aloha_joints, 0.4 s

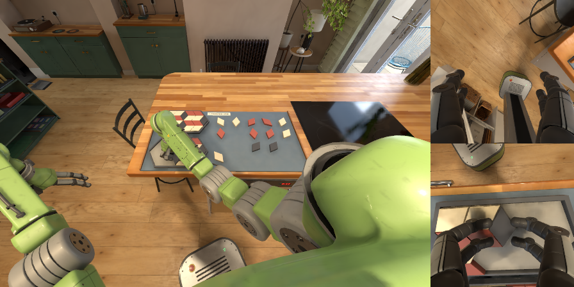R joints -19 26 19 65 124 142 80, 572 -31 35, 0 0 -100, 45 89 0, 27, tips 18 -22 131, 18 21 131, -18 22 131, -18 -22 131. L joints 23 0 82 34 67 -156 150, 508 382 153, 0 0 -100, 29 -96 0, 126, tips 18 74 147, 18 -74 147, -18 -74 147, -18 74 147. Torso joints 805. Base. Head -25 53. Camera 102 -29 713, 55 -25 -80, -42 -91 0
[0.408, 0.002, 1.434, 0.585, 1.165, -2.718, 2.625, 1.00, 0.018, 0.074, 0.147, 0.018, -0.074, 0.147, -0.018, -0.074, 0.147, -0.018, 0.074, 0.147, -0.328, 0.449, 0.339, 1.135, 2.167, 2.484, 1.391, 0.21, 0.018, -0.022, 0.131, 0.018, 0.021, 0.131, -0.018, 0.022, 0.131, -0.018, -0.022, 0.131, 0.805, 0.000, 0.000, 0.000, -0.431, 0.918]

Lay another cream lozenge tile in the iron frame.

[0.407, 0.000, 1.437, 0.585, 1.166, -2.719, 2.627, 1.00, 0.018, 0.074, 0.147, 0.018, -0.074, 0.147, -0.018, -0.074, 0.147, -0.018, 0.074, 0.147, -0.290, 0.353, 0.487, 1.149, 2.051, 2.629, 1.152, 0.37, 0.018, -0.031, 0.132, 0.018, 0.032, 0.131, -0.018, 0.031, 0.131, -0.018, -0.031, 0.131, 0.805, 0.000, 0.000, 0.000, -0.430, 0.918]
